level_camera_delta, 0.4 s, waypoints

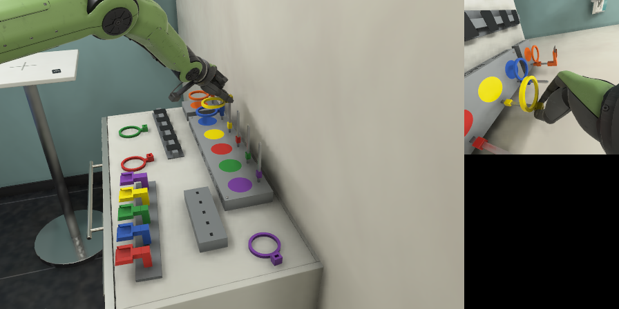R -14 455 1008, 70 69 18, -26 1 97, 6, tips 15 32 124, 16 60 125, 7 45 63, -10 43 55. Base. Camera 602, 0 54 84, 100 0 0

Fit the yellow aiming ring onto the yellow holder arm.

R502503497501501501494t503511497i502489497m500500500r500500500 B500500500
